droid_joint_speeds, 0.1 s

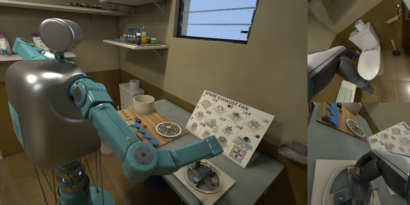R joints -12 64 21 79 98 -66 -62, 378 -563 45, 0 0 -100, 82 57 -1, 18, tips 15 31 124, 23 64 125, 6 63 124. L joints 28 112 -45 136 45 -48 86, 366 446 157, 0 0 -100, -91 -42 0, 96, tips 15 12 123, 21 -106 124, 4 -106 125. Torso joints 317. Base. Camera -194 -767 627, 69 59 -42, 66 -75 4

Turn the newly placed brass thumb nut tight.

[-0.51, -0.38, 0.47, 0.92, -1.59, 0.52, 2.59, 0.97, 0.000, 0.000, 0.000, 0.005, -0.011, 0.002, 0.000, 0.000, 0.000, 0.00, 0.01, 0.00, 0.01, 0.00, 0.00, 0.00, 0.00, 0.000, 0.000, 0.000, 0.000, 0.000, 0.000, 0.000, 0.000, 0.000, -0.001, 0.000, 0.000, 0.00]
